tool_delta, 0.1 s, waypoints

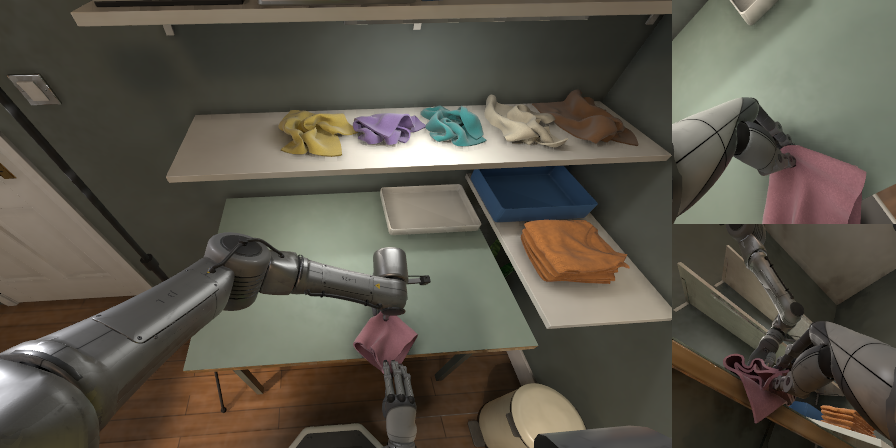R 136 794 197, 2 21 98, 1 -98 21, 4, tips 16 37 135, 26 57 136, 7 58 137, -12 52 132. L 139 797 347, 3 87 -50, 5 -50 -87, 5, tips 16 -35 136, 25 -55 136, 6 -58 137, -11 -52 132. Base. Camera 1623, 0 76 65, 100 0 0

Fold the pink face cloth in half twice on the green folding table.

R502494501500500500496t502517494i497490496m499492496r500500500 L500500500500500500495t502482494i497510497m500507497r500500500 B500500500
